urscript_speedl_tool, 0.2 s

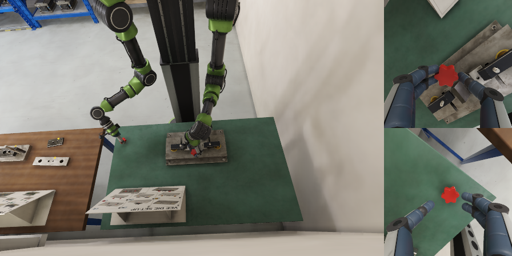R -528 1064 514, 1 100 0, -67 1 74, 52, tips 0 -35 145, 12 34 146, -12 34 146. L -47 995 386, 4 96 -26, -72 21 66, 34, tips 0 26 145, 12 -25 146, -12 -26 146. Base. Camera 1997, -5 88 47, 100 6 0

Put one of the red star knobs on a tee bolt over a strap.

speedl(in_tool([0.000, 0.000, 0.000, 0.00, 0.00, 0.00]), a=5) # right
rq_move(150) # right
set_thumb([0.000, 0.000, 0.000]) # right
set_index([0.000, 0.000, 0.000]) # right
set_middle([0.000, 0.000, 0.000]) # right
speedl(in_tool([-0.067, -0.025, -0.023, -0.08, -0.16, -0.71]), a=5) # left
rq_move(216) # left
set_thumb([0.000, 0.000, 0.000]) # left
set_index([0.000, 0.000, 0.000]) # left
set_middle([0.000, 0.000, 0.000]) # left
set_base([0.000, 0.000, 0.00])
